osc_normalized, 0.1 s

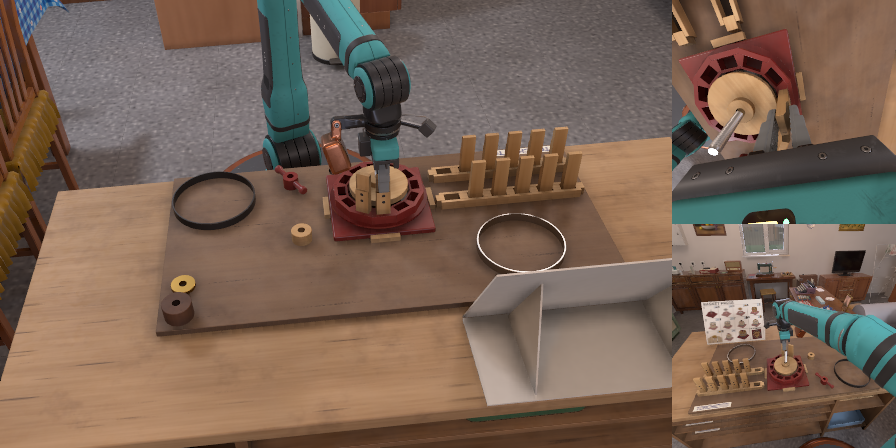R 569 229 135, 0 0 -100, 100 10 0, 17. Camera 1721 183 1049, -75 -3 -66, 0 100 -4

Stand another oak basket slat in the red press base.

[0.000, 0.000, 0.000, 0.000, 0.000, 0.000, 0.57]
